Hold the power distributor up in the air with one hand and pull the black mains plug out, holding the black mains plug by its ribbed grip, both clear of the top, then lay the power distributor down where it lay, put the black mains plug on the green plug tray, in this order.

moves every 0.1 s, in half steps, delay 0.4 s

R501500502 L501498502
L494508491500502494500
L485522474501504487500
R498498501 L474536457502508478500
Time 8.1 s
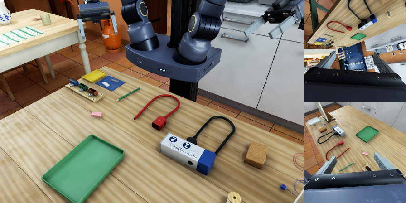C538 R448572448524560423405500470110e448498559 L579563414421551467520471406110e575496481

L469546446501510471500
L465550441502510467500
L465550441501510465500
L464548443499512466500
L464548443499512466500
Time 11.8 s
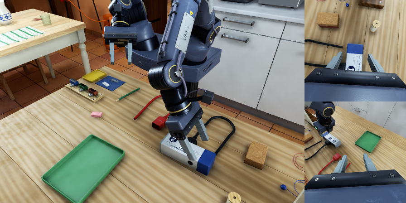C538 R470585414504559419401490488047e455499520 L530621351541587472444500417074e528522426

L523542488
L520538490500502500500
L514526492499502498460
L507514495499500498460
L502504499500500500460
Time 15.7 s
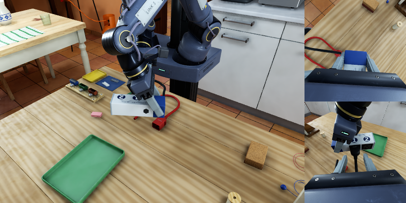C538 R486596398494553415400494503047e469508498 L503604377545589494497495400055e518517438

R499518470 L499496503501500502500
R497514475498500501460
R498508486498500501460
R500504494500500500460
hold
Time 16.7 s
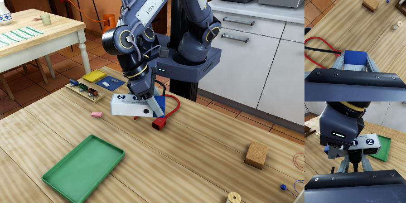C538 R485602387494552415400494504034e469516489 L503604377544589494497495400055e518517438

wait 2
R500498504502500499500 L500496500
R500498506 L499496498498498501500
R500498511 L500494496496496501500
R501498513502500499500 L500494494496494501500
R502498516 L501496491494492502500
R502500521 L502496488494490502500
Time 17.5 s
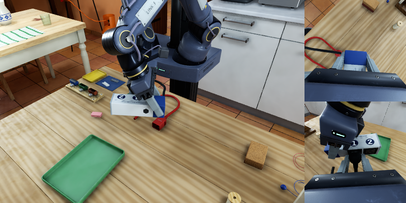C538 R485602387493552415400494504033e469516489 L503604377544589494496495400055e518517438

R503500523504500499500 L501494487
R503500523 L502494484494488500500
R503500525 L502494484492486501500
R502500521 L501496491
hold
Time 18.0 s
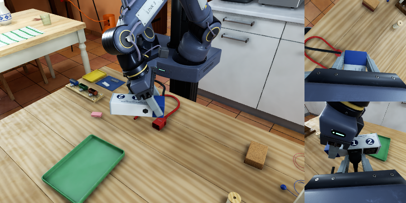C538 R484602388493552415400494504033e469515489 L503604376544590494497495400055e518517438

hold
hold
hold
hold
hold
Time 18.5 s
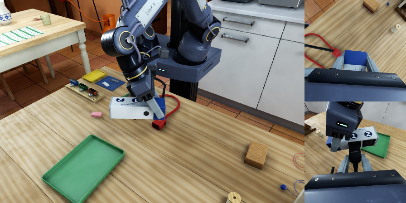C538 R485603391493554416400494504033e469514491 L503604374544590494503492400055e517518437

R495502524502500499500 L509498479500504500500
R485504536 L522504459500510500500
R461508501504498499500 L544514450501520497500
R440512453506498498500e480520478 L562522451501530497500
R433512430506498498500 L572526449503536497500
R433510424506500498500 L579526449503538497500
R433510424506500498500 L575528450503536497500
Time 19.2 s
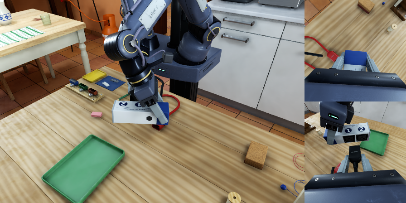C538 R482603395494555417400494504033e466513492 L507605368544589492497492400055e518520434

R434508423505498496500 L572534454503536497500
R434508421505498496500 L560546461503532497500
R436506422506498498500 L546556469503528497500
R439506423506498498500 L527560482501520497500
R442510431503500497500 L512556493500512500500
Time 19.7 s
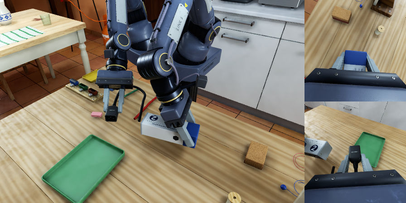C538 R464607374496560420400496502033e464521484 L527614353544588480464496407055e526521428

R450522445503500497500 L503542501500508500500
R465534460 L499532503502504499519
R483536479 L499516503
R493534494500500500500 L499504503500500500500
R499516503 L500498504
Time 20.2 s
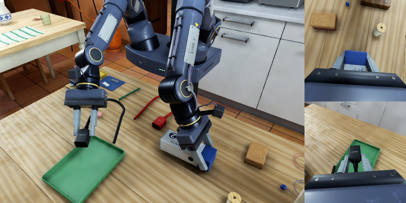C538 R447611353499564423400499501033e470541470 L537630346541587472446499416055e529527421

R500506504 L500500504
hold
hold
hold
hold
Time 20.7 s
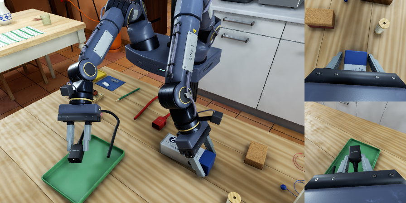C538 R443619349499565424400500501033e466555465 L536633347542587472445500417074e527530420

hold
hold
R501496504
hold
R500496504
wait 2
R500508504 L490480508e509490505
R500518504 L483458516e509478516
R500528504 L477440522
R499536503 L471432529
R501540502 L476430538
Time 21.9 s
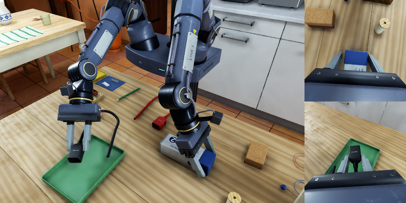C538 R443619349499565424400500501033e466555465 L536633347542587472445500417074e527530420

R501534504497500499500 L485436543
R500526504 L492444544
R500520504500500500513 L495454541
R499510503 L496464534
R499504503 L498472527
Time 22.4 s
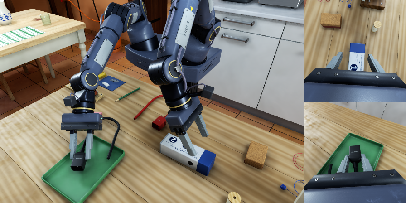C538 R443628349499565424400500501033e465561464 L530617354541587472445500417074e529520428

L500482515
L500492506
R501498504
hold
hold
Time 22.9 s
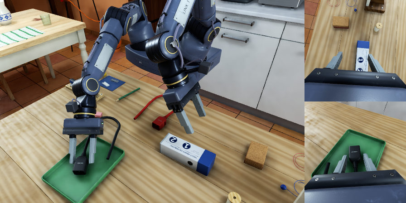C538 R443633349499565424400500501046e464564463 L529607363541587472445500417074e533511437

hold
R500484515
R499466529
R499448539
R500442548
R502438549
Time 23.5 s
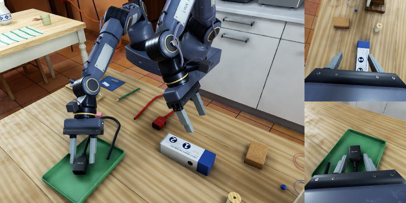C538 R443633349499565424400500501046e464564463 L529606363542587472445500417074e533511437

R502440547
R500446543
R501452539
R499462529
R498470522
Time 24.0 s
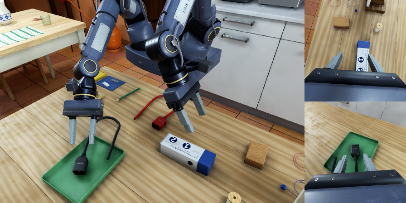C538 R444620359499564424400500501046e462543470 L529606363542587472445500417074e533511437

R499484513
hold
hold
hold
hold
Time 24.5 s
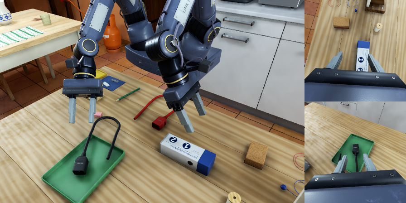C538 R444608368500565424400500500046e461530478 L529606363542587472445500417074e533511437

hold
R499500503
hold
hold
hold
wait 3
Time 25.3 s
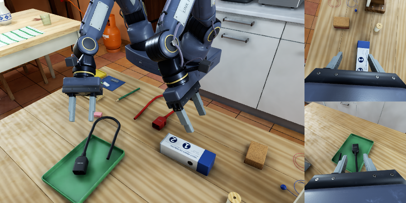C538 R443608368500565424400500500046e461529478 L529606363542587472445500417074e533511437

hold
hold
hold
hold
hold
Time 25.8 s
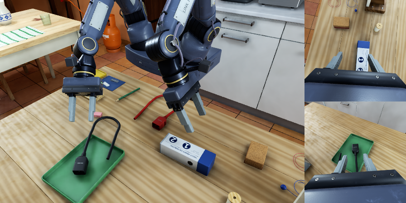C538 R443608368500565424400500500046e461529478 L529606363542587472445500417074e533511437

hold
hold
hold
hold
hold
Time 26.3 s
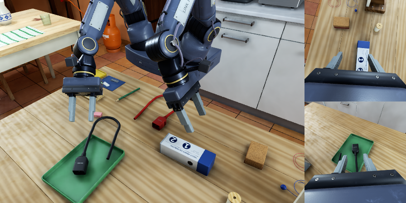C538 R443608368500565424400500500046e461529478 L529606363542587472445500417074e533511437

done
